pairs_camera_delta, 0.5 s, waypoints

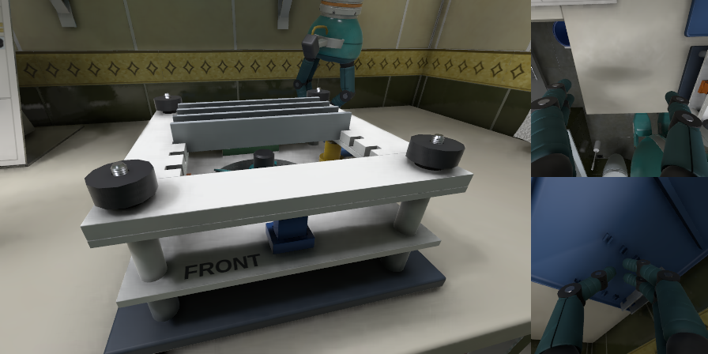R 101 -130 454, -5 74 67, -81 -42 41, 9, tips 0 -14 145, 12 12 146, -12 13 146. L -306 -85 137, 0 87 49, 99 -7 12, 126, tips 0 75 145, 12 -74 147, -12 -74 147. Base. Head -8 29. Camera 896, 0 -87 -49

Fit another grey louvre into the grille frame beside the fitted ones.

R: position x=+23 y=-43 z=+65 rotation rx=-7.7 ry=+26.3 rz=+19.2 thumb thumb_x=+0 thumb_y=+1 thumb_z=+0 index index_x=+0 index_y=+0 index_z=+0 middle middle_x=+0 middle_y=-1 middle_z=+0 | L: position x=+0 y=-1 z=+0
